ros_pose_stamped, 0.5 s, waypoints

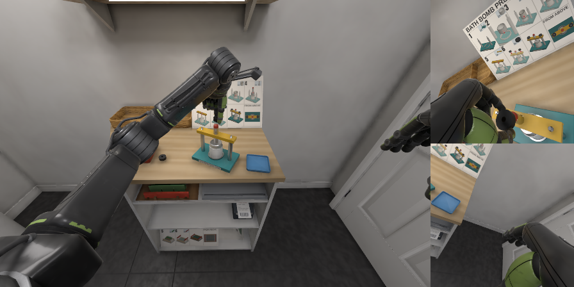R 390 -233 303, 0 0 -100, 100 0 0, 96, tips 15 -12 123, 21 106 124, 4 106 125, -13 107 122, -28 104 102. L 612 178 220, 0 0 -100, -85 -53 0, 16, tips 15 -25 124, 15 -68 125, 6 -45 63, -10 -43 56, -22 -41 51. Camera 106 26 495, 76 24 -60, 30 -95 0
right_pose: {position: {x: 0.3902, y: -0.2329, z: 0.3029}, orientation: {x: -0.707, y: -0.707, z: -0.001, w: 0.001}}
right_gripper: {position: 0.0960}
right_thumb: {thumb_x: 0.0150, thumb_y: -0.0120, thumb_z: 0.1231}
right_index: {index_x: 0.0211, index_y: 0.1056, index_z: 0.1242}
right_middle: {middle_x: 0.0040, middle_y: 0.1062, middle_z: 0.1253}
right_ring: {ring_x: -0.0125, ring_y: 0.1067, ring_z: 0.1216}
right_little: {little_x: -0.0281, little_y: 0.1044, little_z: 0.1022}
left_pose: {position: {x: 0.6122, y: 0.1782, z: 0.2204}, orientation: {x: -0.876, y: 0.483, z: 0.001, w: 0.001}}
left_gripper: {position: 0.0164}
left_thumb: {thumb_x: 0.0152, thumb_y: -0.0252, thumb_z: 0.1242}
left_index: {index_x: 0.0153, index_y: -0.0683, index_z: 0.1254}
left_middle: {middle_x: 0.0061, middle_y: -0.0448, middle_z: 0.0628}
left_ring: {ring_x: -0.0100, ring_y: -0.0431, ring_z: 0.0557}
left_little: {little_x: -0.0216, little_y: -0.0412, little_z: 0.0510}

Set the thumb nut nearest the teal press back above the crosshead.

right_pose: {position: {x: 0.3901, y: -0.2337, z: 0.3028}, orientation: {x: -0.707, y: -0.707, z: -0.001, w: 0.001}}
left_pose: {position: {x: 0.6158, y: 0.1214, z: 0.1862}, orientation: {x: -0.877, y: 0.480, z: 0.002, w: 0.000}}
left_gripper: {position: 0.0008}
left_thumb: {thumb_x: 0.0161, thumb_y: -0.0406, thumb_z: 0.1200}
left_index: {index_x: 0.0173, index_y: -0.0526, index_z: 0.1213}
left_middle: {middle_x: 0.0060, middle_y: -0.0448, middle_z: 0.0627}
left_ring: {ring_x: -0.0101, ring_y: -0.0434, ring_z: 0.0554}
left_little: {little_x: -0.0211, little_y: -0.0412, little_z: 0.0511}
